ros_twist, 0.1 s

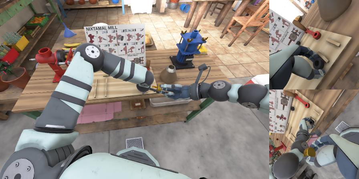R 418 -37 230, 1 100 1, 26 1 -97, 24, tips 13 23 104, 20 60 105, 6 60 105, -8 36 47. L 536 51 24, 0 1 -100, -98 -18 0, 34, tips 13 -15 105, 20 -62 105, 5 -61 106, -9 -34 55. Base. Camera 125 15 607, 56 13 -82, 23 -97 0

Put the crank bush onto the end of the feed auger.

right_twist: {linear: {x: 0.000, y: 0.000, z: 0.000}, angular: {x: 0.00, y: 0.00, z: 0.00}}
right_gripper: {position: 0.009}
right_thumb: {thumb_x: 0.000, thumb_y: 0.000, thumb_z: 0.000}
right_index: {index_x: 0.000, index_y: 0.000, index_z: 0.000}
right_middle: {middle_x: 0.000, middle_y: 0.000, middle_z: 0.000}
right_ring: {ring_x: 0.000, ring_y: 0.000, ring_z: 0.000}
left_twist: {linear: {x: 0.000, y: 0.000, z: 0.000}, angular: {x: 0.00, y: 0.00, z: 0.00}}
left_gripper: {position: 0.024}
left_thumb: {thumb_x: 0.000, thumb_y: -0.010, thumb_z: 0.000}
left_index: {index_x: 0.000, index_y: 0.024, index_z: 0.000}
left_middle: {middle_x: 0.000, middle_y: 0.031, middle_z: 0.000}
left_ring: {ring_x: 0.000, ring_y: 0.000, ring_z: 0.000}
cmd_vel: {linear: {x: 0.000, y: 0.000}, angular: {z: 0.00}}
